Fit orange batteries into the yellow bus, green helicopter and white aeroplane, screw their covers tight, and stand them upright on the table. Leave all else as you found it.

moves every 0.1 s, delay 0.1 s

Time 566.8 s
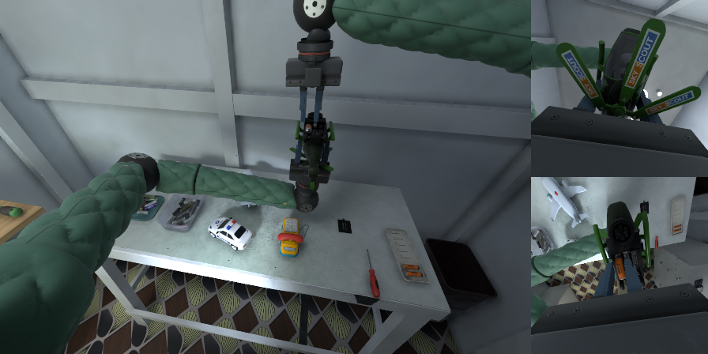C540 R529556371505600497599494484019e640518324 L533569372499400500401501516057e411593366 E509539

R501499493500500500500
R502502493
R502504495
R501505497
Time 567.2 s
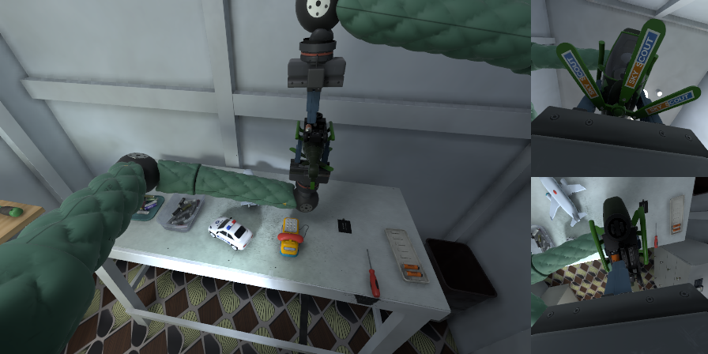C540 R530557369505600497599494484000e642518323 L533569372499400500401501516057e411593366 E509539

R500506498e500505502
R499506498
R499505497
R499504496
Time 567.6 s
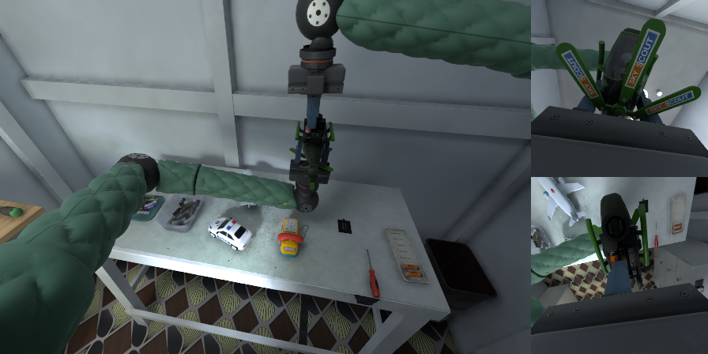C540 R530560368505600497599494484000e642519323 L533569372499400500401501516057e412594366 E509539

R499504497
R499504497
R500504498
R500503499
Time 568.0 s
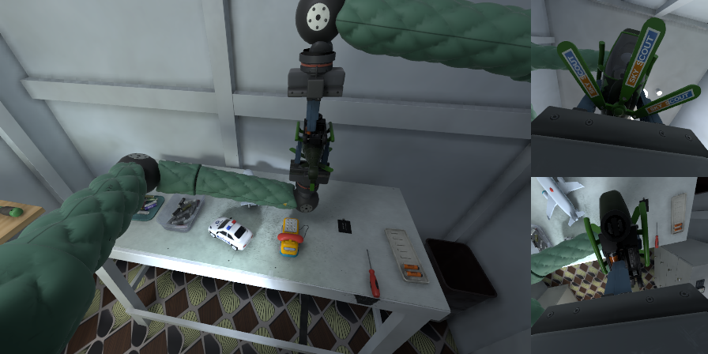C540 R530561368505600497599494484000e643520323 L533569372499400500401501516057e412594366 E509539

R500503500
R500503501
hold
hold
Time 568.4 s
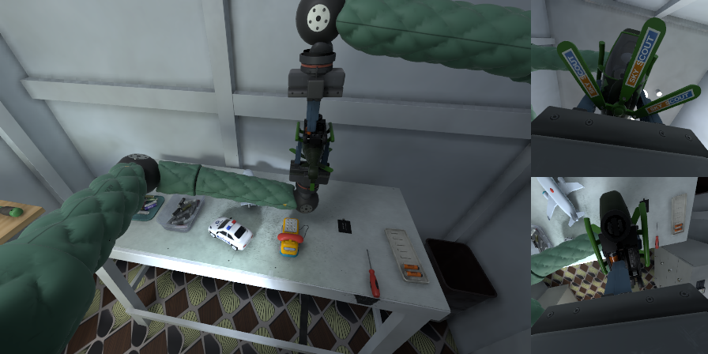C540 R530561368505600497599494484000e643520323 L534570372499400501401501516057e412594366 E509539

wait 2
R499488500
R501475499500501500517
R517471493500506500500e510490488
R536480486501511500500e527495475
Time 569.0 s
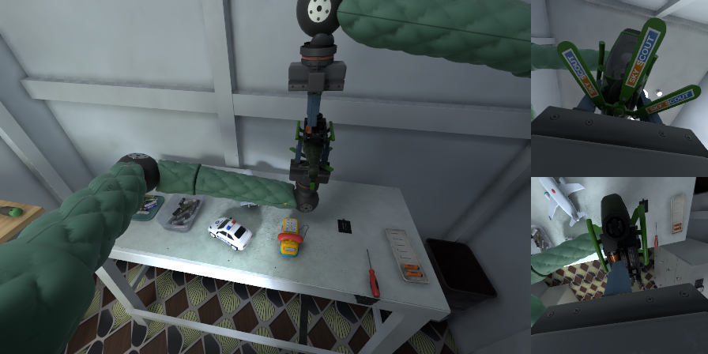C540 R531555368505600497598494482000e645516320 L533569372499400500401501516057e412594366 E509539

R551493481501515500500e539504466
R557504479501517500500e544513462
R560510479500518500500e545518458
R557513479500518500500e541519457
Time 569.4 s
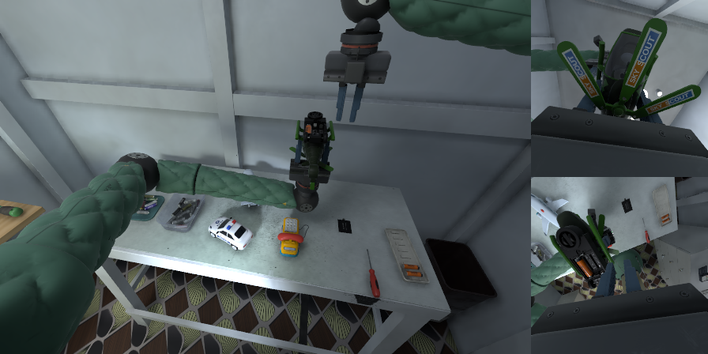C540 R553554361504600497592495460017e663519302 L533569372500400500401500516057e411594366 E509539

R552522480501519500500e538522457
R545533483501519500500e531524462
R537544486500518500500
R531551488500518500500
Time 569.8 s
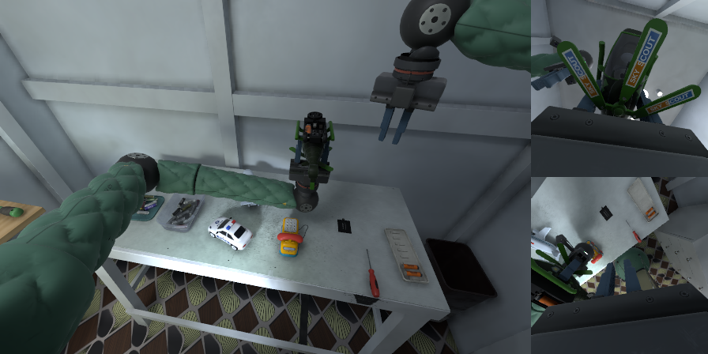C540 R575566353503600497577496436017e678529284 L533569372500400500401500516057e411594366 E509539

R528555489501518500500
R528556489501518500500e517528473
R527554489501518499500e515524474
R526552489501517499500e513524475
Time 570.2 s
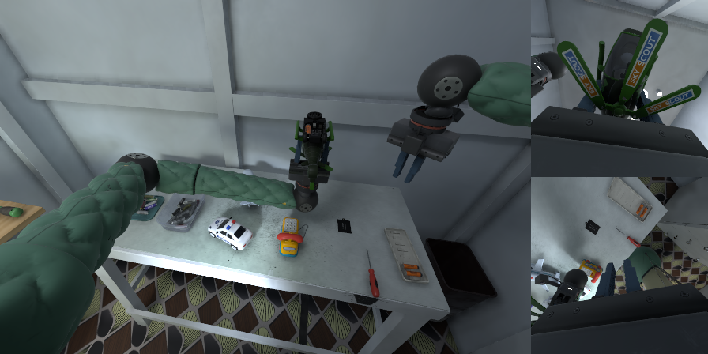C540 R588590349502600497557497418017e686540271 L533569372500400500401500516057e410594366 E509539

R527555489501518500500e512527474
R527553490501518500500e511526475
R528555489501518500500e509523475
R528555489501517500500e507520477
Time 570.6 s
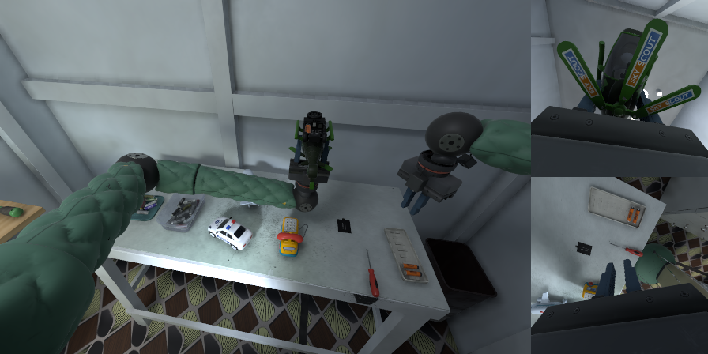C540 R600615345501600498533498406017e691552258 L533569372500400500401500516057e411594366 E509539

R527554490501517500500e507519478
R527552490501518500500
R527552490501517500500
R525550490501516500500
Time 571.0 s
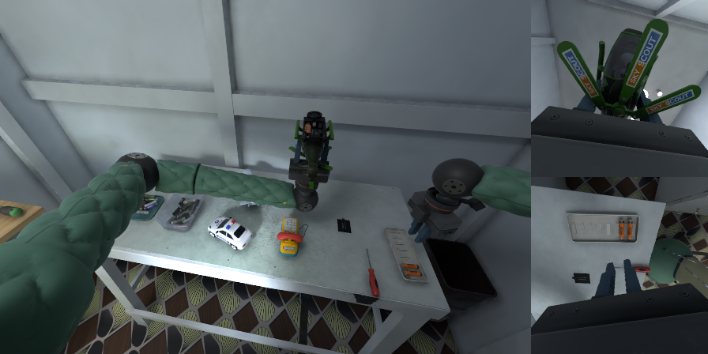C540 R612638340500600499507499400017e694558247 L533568372500400500401500516057e410593366 E509539

R521541491501513500500
R514528494501510500500
R506512497
hold
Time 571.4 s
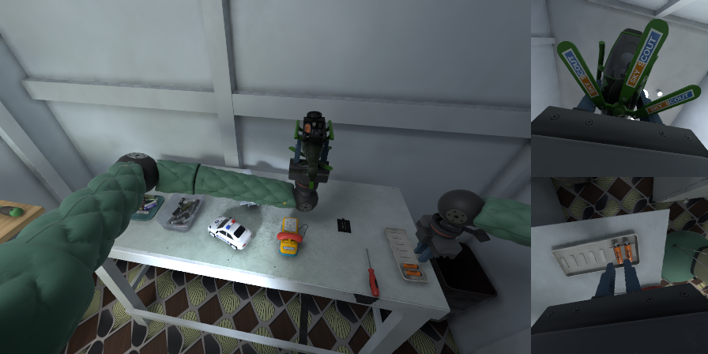C540 R620655338500600500489500401017e695562242 L533568372500400500401500516057e410593367 E509539

R499498500
hold
hold
hold
hold
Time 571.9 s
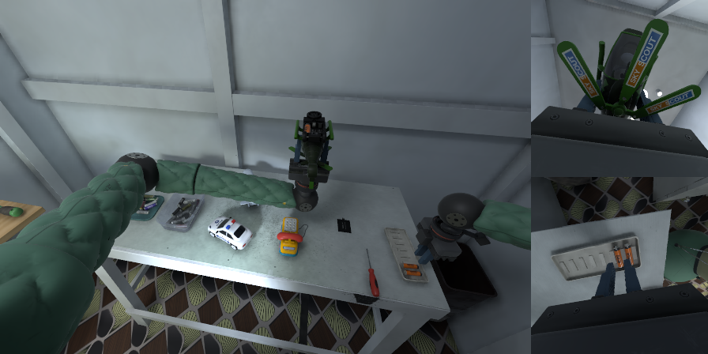C540 R621655338500600500489500401017e695562242 L533568372499400500401501516057e410593367 E509539

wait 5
R500508500e498498510
R502518501
R502524501
R502526499
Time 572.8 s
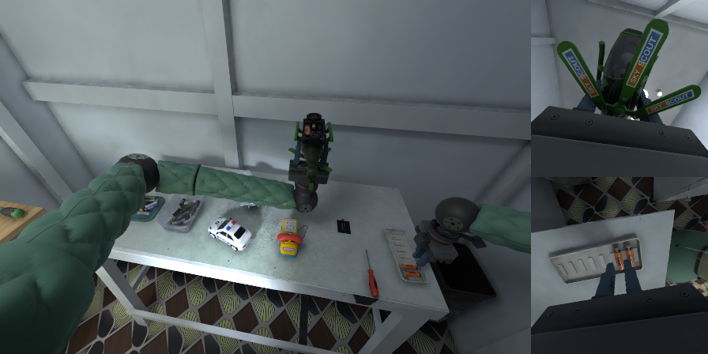C540 R622662338500600500489500401017e694564245 L533570372499400500401501516057e410595366 E509539

R501519499500499500500
R500512499
R499505499
R499504498500500499497
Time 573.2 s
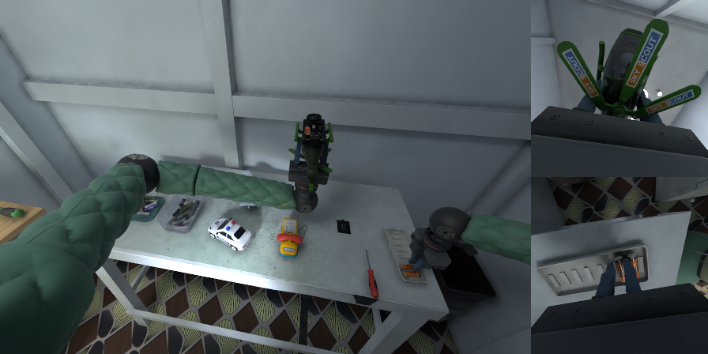C540 R622669339500600500490500401016e694566246 L533570372499400500401501516057e410594366 E509539

hold
R499504498500500500497
hold
R499500499500500500497
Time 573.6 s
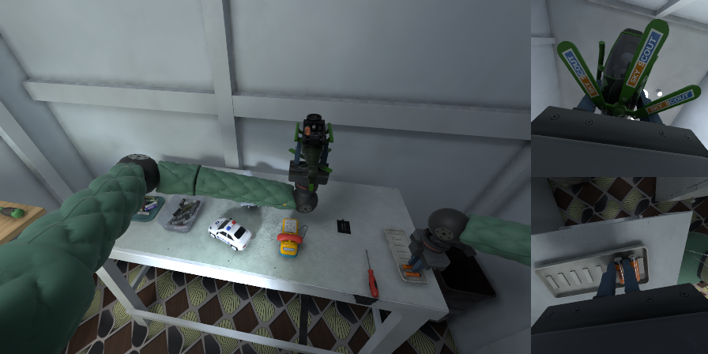C540 R622670338500600500490500401014e694566246 L533570373500400500401500516057e411594366 E509539

R499500499500500500497
R499500499500500500497
hold
R499500499500500500497
R499493499
R499480499
R495464503501497500500
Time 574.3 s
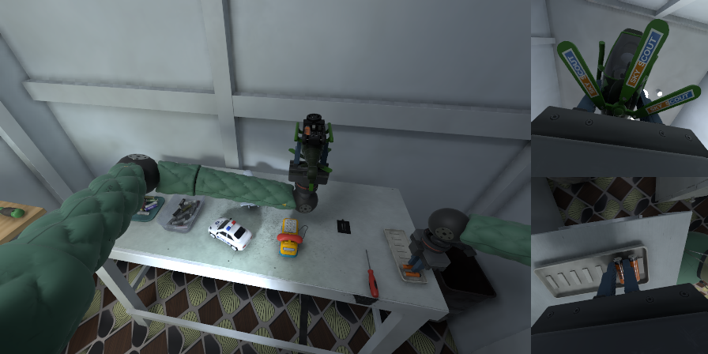C540 R622668338500600500490500401013e694565245 L533570372500400500401500516057e410594366 E509539

R489452507500493499500
R482446512499489499500e497486519
R477445517499486499500e495486527
R475447520500484500500e493485531
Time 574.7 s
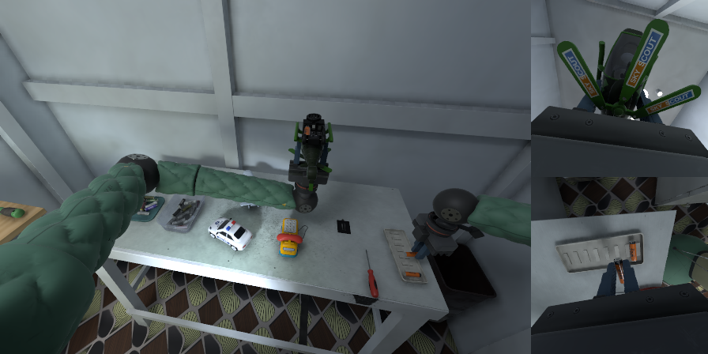C540 R617648342501600500502500400013e693560249 L533570372499400500401501516057e410594366 E509539

R474447520500483500500
R474446520499483499500
R474447519499484499500
R474448519499484500500
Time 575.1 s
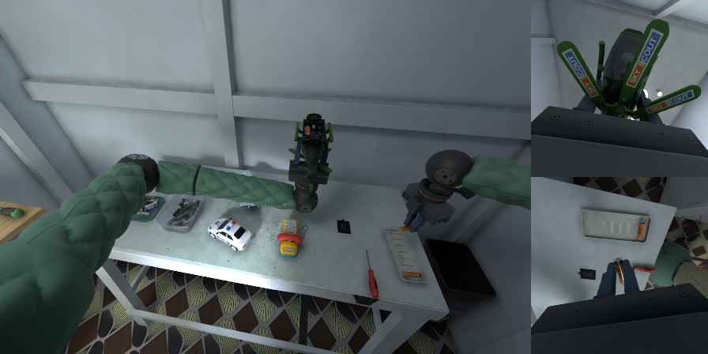C540 R606626351502600499527499404013e690553262 L533570372499400500401501516057e410594366 E509539

R474446520500483500500e485481537
R475448519500483499500e485479535
R474446520500483499500e483478536
R474447520499484500500e482479535
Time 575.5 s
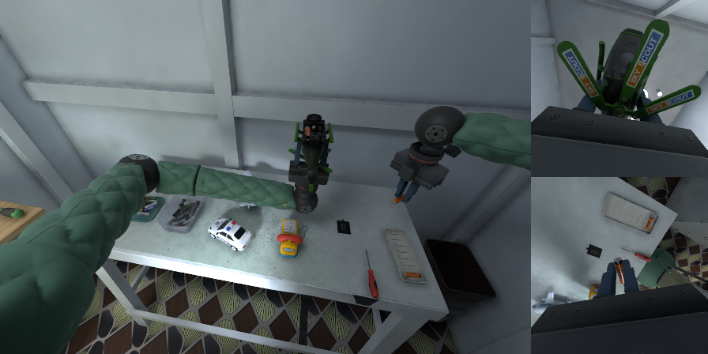C540 R596603360503600499550498414013e685544275 L533570372499400500401501516057e411594366 E509539

R474448519499484500500
R474448519500483499500
R474446520500483499500
R471450517499484500500e476478533
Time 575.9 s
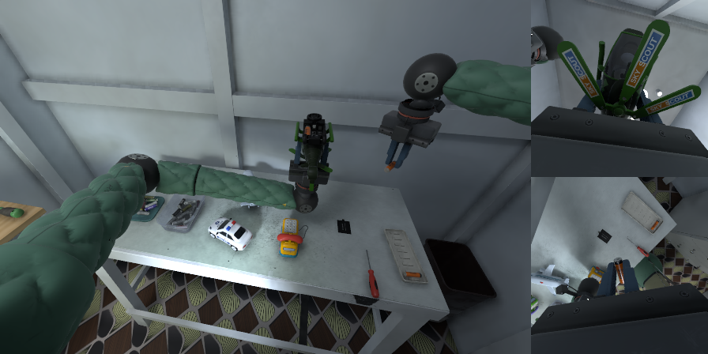C540 R585581369504600499570497429013e677534288 L533570372499400500401501516057e411594366 E509539

R465453513499483500500
R457459507500482499500
R449468501500482499500e468484537
R444475495500483499500e466484536
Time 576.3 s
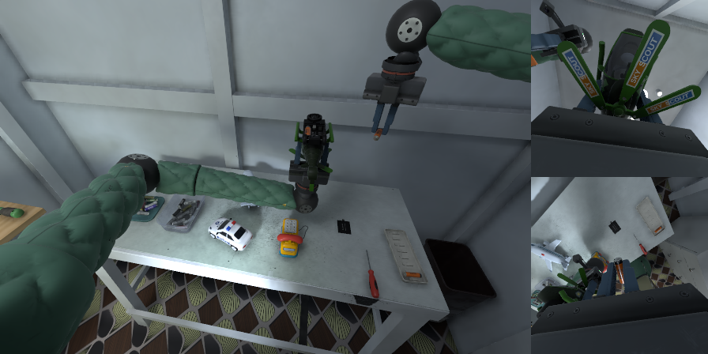C540 R569562374505600499586495449013e665524302 L533570372499400500401501516057e411594366 E509539

R442478493500484499500e464486536
R442481492499484500500e463489535
R443484492499484500500e462491534
R455494493500487500500e469497527
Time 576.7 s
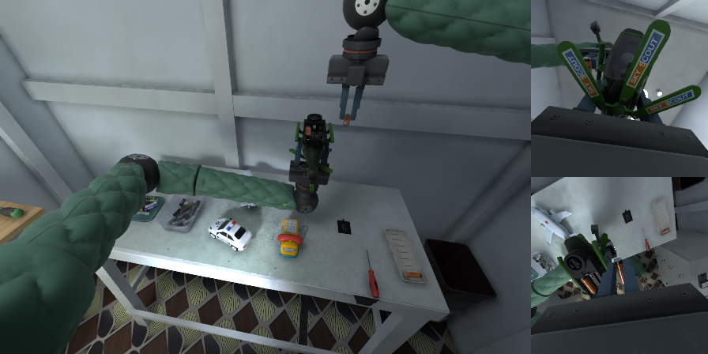C540 R545554371506600499596494472013e650517316 L533570372499400500401501516057e411594366 E509539

R476509496500493500500e485507516
R491514497500497500500
R499508498
hold
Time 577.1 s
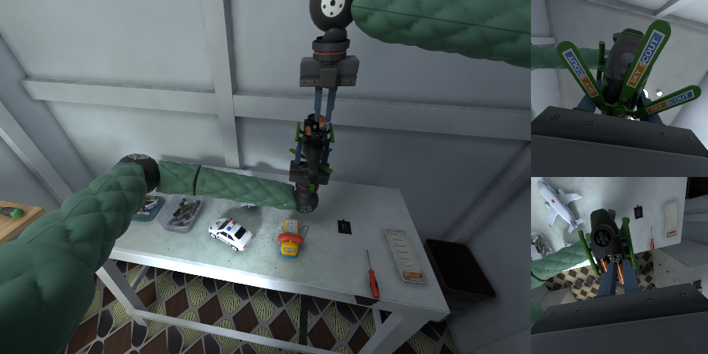C540 R536557370507600500598493482013e646518319 L533570372499400500401501516057e412594366 E509539

R500499499500500501500
hold
hold
R499498499
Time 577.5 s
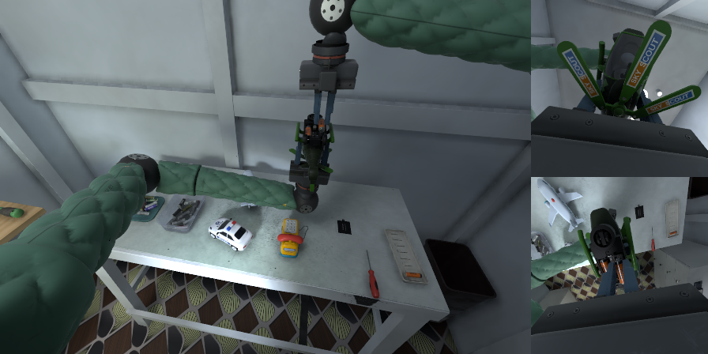C540 R536558370506600500598494482013e646519319 L533570372499400500401501516057e412594366 E509539

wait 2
R500501499
R500504498
R500505498500499500500
R500504498
